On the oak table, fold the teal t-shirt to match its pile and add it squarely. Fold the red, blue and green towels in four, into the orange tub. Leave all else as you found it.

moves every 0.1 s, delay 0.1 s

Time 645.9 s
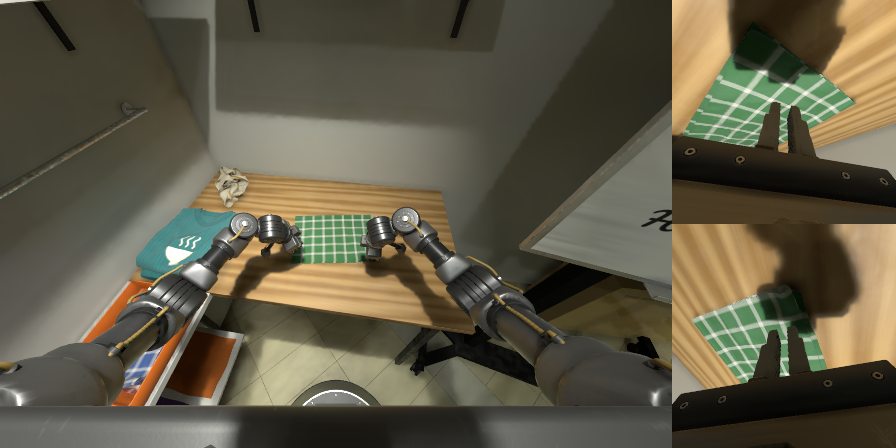C548 R531677375501594535486535407011e576618305 L465677386526586544446475580011e412620302 E500549

R495502510497507496500 L503502523497485491500
R494504509497507495497 L504503523498485491496
R494504509498506495500 L504505524498484491500
R494506509498506495495 L504506524497484491495
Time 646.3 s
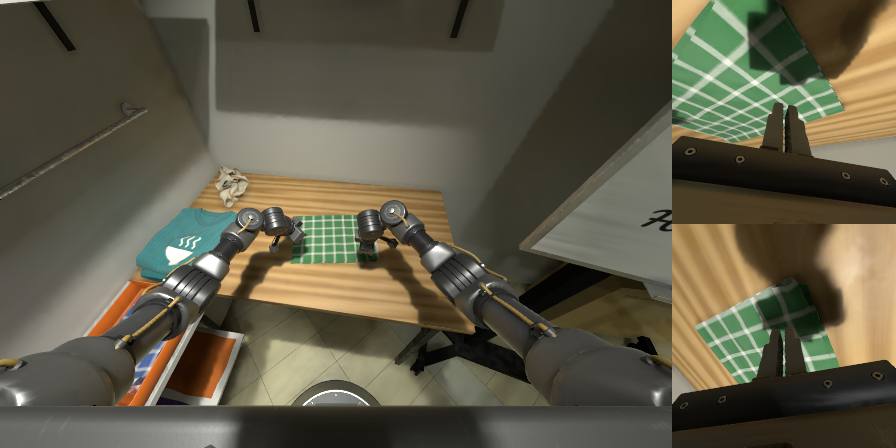C548 R529678380510595530479531407005e567613310 L466678396527585546427487568004e419617306 E500549

R495507509497506495500 L504506523497484491500
R496506508497506496500 L504506520498486492500
R497505506498505497500 L502506515498489494500
R498503503 L501504509499493497500
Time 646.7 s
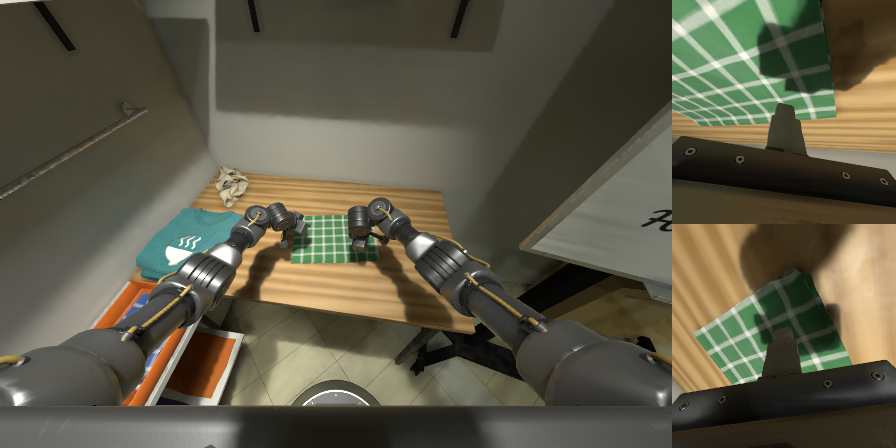C548 R527681383519595525473529408000e558607315 L468680405528583548414500550000e428613311 E500549

R499501501
hold
hold
hold
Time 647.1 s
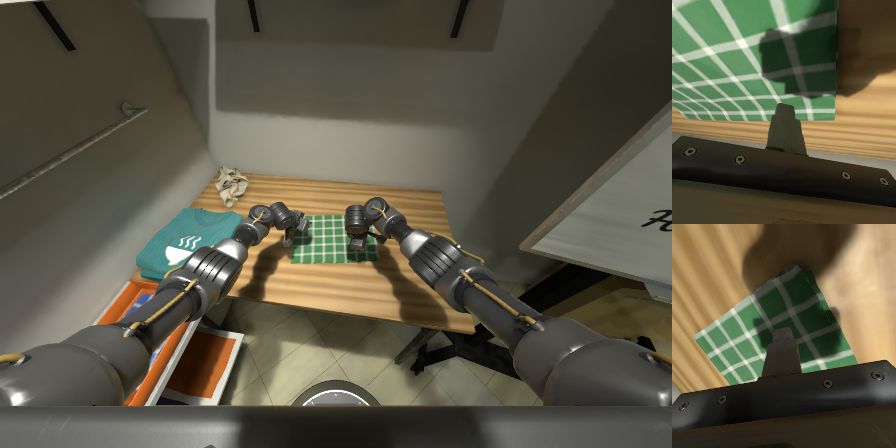C548 R526682384520595524471529409000e555606316 L468681408527583549411503545000e431611313 E500549

R500503500 L499503500
R500507500 L500507500
R500511500 L501510500
R500513500 L501513500
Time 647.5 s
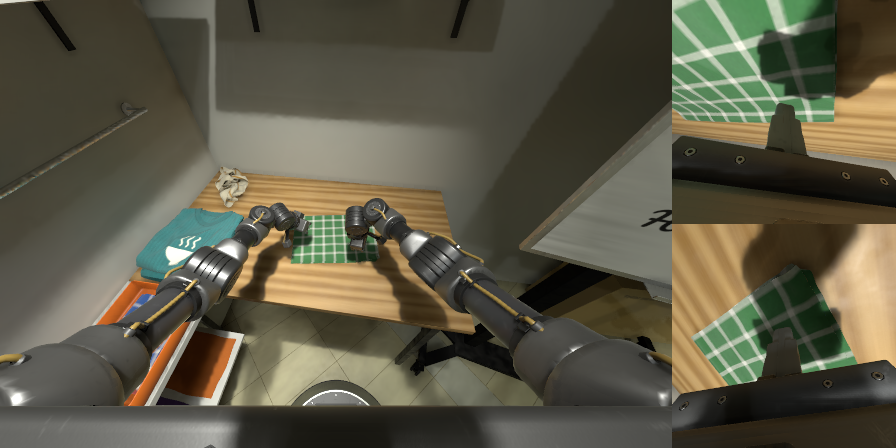C548 R527683384520595524471529409000e555606315 L468683408527583549411503545000e432610314 E500549

R500514500 L500514500
R500514500 L499514500
R500511500 L499511500
R500508500 L500507500
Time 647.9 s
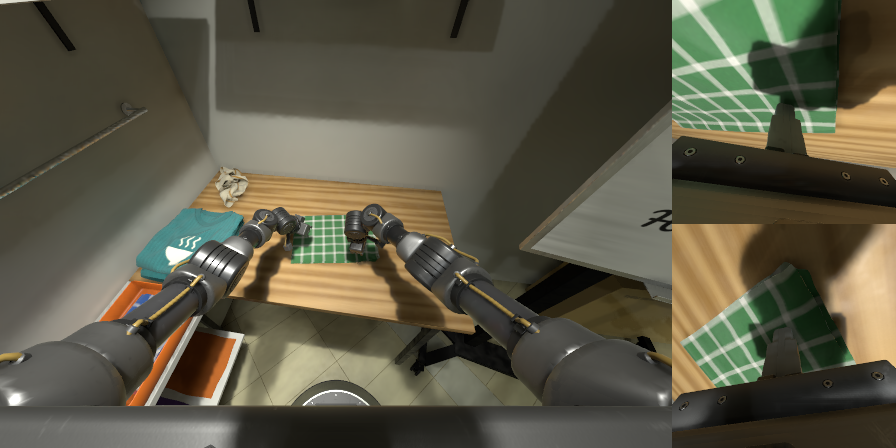C548 R527689384520595524471529409000e553606315 L468688408527583549411503545000e436607316 E500549

R500504500 L500504499
L501502499
hold
L500502500
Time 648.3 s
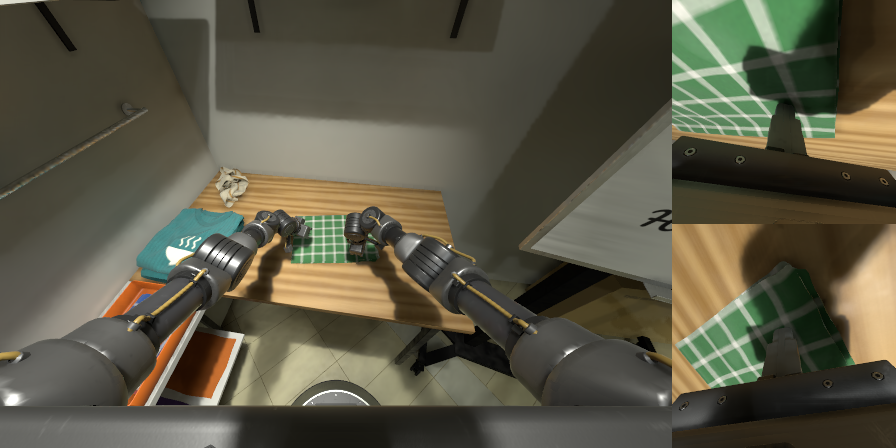C548 R526690385520595524471529409000e551606315 L468690408527583549411502545000e439605318 E500549

hold
hold
hold
R501502500500498500500 L497501498499498499500
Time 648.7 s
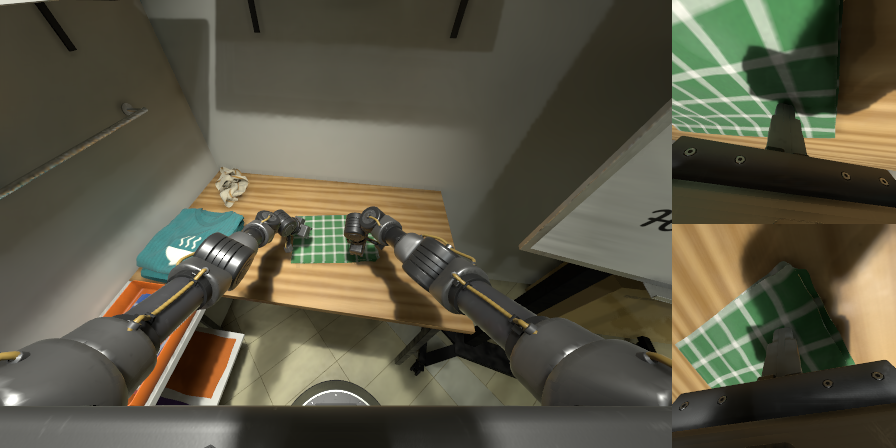C548 R526690385520595524471529409000e551606315 L468690408527583549411502545000e439604318 E500549

R503502499500495500500 L498501491499495498500
R505502499500492499500 L499502482499493498500e470536472
R506502499499490499500 L500502476498491497500e473535469
R507502500499489500500 L500502474498490497500e479530471
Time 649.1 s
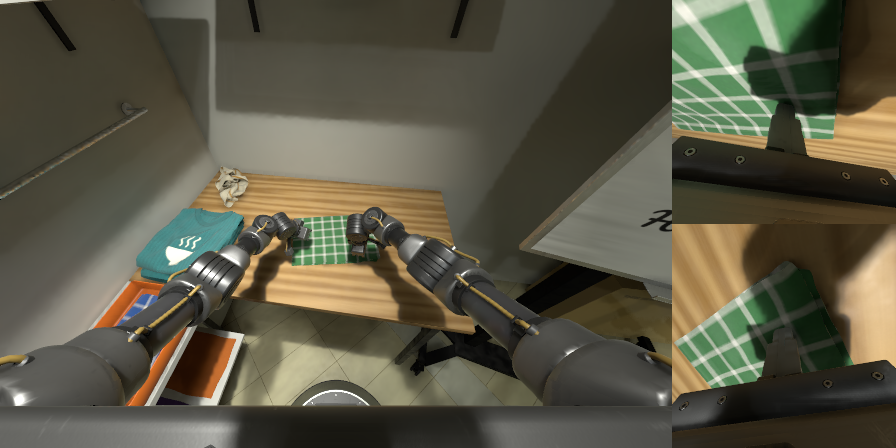C548 R527690384519595526479530407000e554607315 L468690404525583550408505539000e432613312 E500549

R507502501500489500500 L500502475498490497500e484527471
R506502501500489500500 L500501476498490497500e488524472
R505502501500488499500 L500501476498490496500
R504502501499488499500 L500501476498490497500
